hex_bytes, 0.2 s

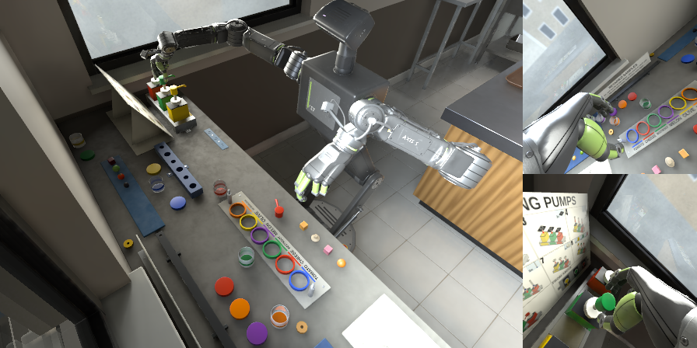R -454 761 1324, 0 100 0, -68 0 74, 47, tips 15 16 124, 23 77 125, 6 77 125, -10 40 66, -21 39 60. L 138 615 525, 0 100 -1, 84 1 55, 59, tips 15 -10 124, 24 -84 126, 7 -84 125, -10 -40 66, -21 -39 59. Base. Camera 962, 0 73 68, 100 -1 0

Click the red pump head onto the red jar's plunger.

8037EA73B8017FE7E383A80080080080080080080080080080080080080080080080080080080080080062F800800800800800800800800800800800800800800800800800800
